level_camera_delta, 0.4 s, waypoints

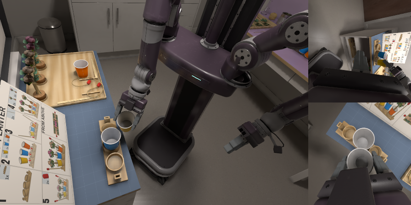R -26 615 420, -26 88 -40, -91 -9 41, 72. L 377 582 314, -65 70 -29, -74 -67 4, 0. Base. Camera 762, 11 75 66, 99 -15 0

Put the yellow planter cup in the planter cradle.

R567503374496457500499 L500500500500500500500 B500500500
